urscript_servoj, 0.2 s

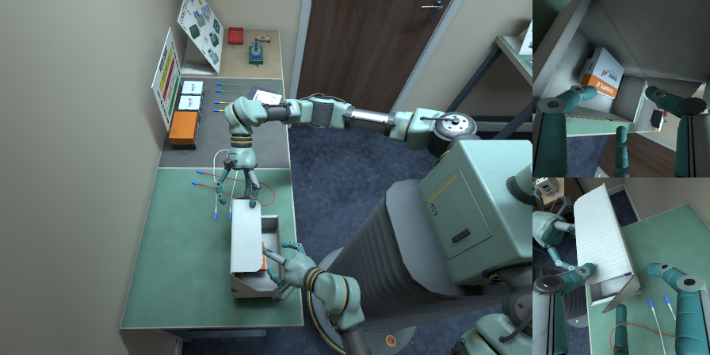R joints 72 32 -51 71 134 -103 115, 606 -125 1057, 2 71 -71, 66 -54 -53, 82, tips 0 -49 147, 42 24 147, -43 25 146. L joints 39 29 -47 125 60 -84 -111, 513 14 970, 57 -58 -59, 66 -11 75, 79, tips 0 47 147, 41 -23 146, -41 -24 147. Torso joints 400. Base. Camera 577 277 1774, -5 -55 -83, -100 3 4
servoj([1.2479, 0.5640, -0.8866, 1.2350, 2.3443, -1.8003, 2.0154]) # right
rq_move(108) # right
set_thumb([0.000, -0.049, 0.147]) # right
set_index([0.042, 0.024, 0.147]) # right
set_middle([-0.043, 0.025, 0.146]) # right
servoj([0.6868, 0.5030, -0.8259, 2.1772, 1.0525, -1.4604, -1.9408]) # left
rq_move(114) # left
set_thumb([0.000, 0.047, 0.147]) # left
set_index([0.041, -0.023, 0.146]) # left
set_middle([-0.041, -0.024, 0.147]) # left
set_torso([0.400])
set_base([0.000, 0.000, 0.0000])

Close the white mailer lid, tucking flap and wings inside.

servoj([1.2459, 0.5620, -0.8865, 1.2332, 2.3351, -1.7981, 2.0110]) # right
rq_move(111) # right
set_thumb([0.000, -0.046, 0.147]) # right
set_index([0.042, 0.025, 0.147]) # right
servoj([0.6614, 0.6463, -0.7551, 2.3277, 1.1552, -1.5545, -1.7823]) # left
set_middle([-0.042, -0.024, 0.147]) # left
set_base([0.000, 0.000, -0.0002])
